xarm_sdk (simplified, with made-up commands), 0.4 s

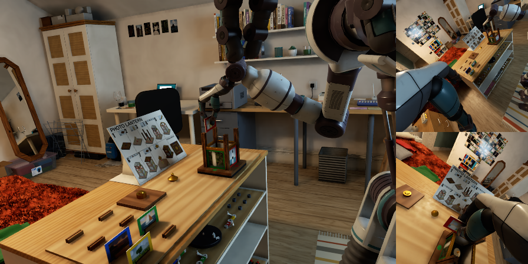R 472 -534 270, 4 -5 -100, 93 -37 5, 0, tips 22 50 153, 34 66 155, 9 68 154. L 247 454 572, 0 0 -100, -71 70 0, 119, tips 22 14 152, 30 -130 154, 6 -130 154. Base. Camera 294 758 568, 17 -95 -25, -98 -16 -8
right.set_servo_cartesian([472.0, -533.5, 269.7, 177.0, 1.6, 68.0])
right.set_gripper_position(0)
right.move_thumb(21.6, 50.3, 153.1)
right.move_index(34.3, 66.5, 154.8)
right.move_middle(9.3, 67.7, 154.1)
left.set_servo_cartesian([247.0, 453.9, 571.6, 180.0, 0.2, -134.7])
left.set_gripper_position(850)
left.move_thumb(21.5, 13.7, 151.9)
left.move_index(29.9, -129.6, 153.6)
left.move_middle(5.8, -130.2, 154.5)
base.move(0.0, 0.0, 0.0)

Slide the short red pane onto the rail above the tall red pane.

right.set_servo_cartesian([403.8, -588.3, 265.1, 176.2, 2.3, 67.2])
right.move_thumb(24.5, 73.2, 143.6)
right.move_index(31.4, 55.1, 150.4)
right.move_middle(8.3, 58.5, 149.7)
left.set_servo_cartesian([247.0, 454.1, 571.9, 179.8, 0.2, -134.7])
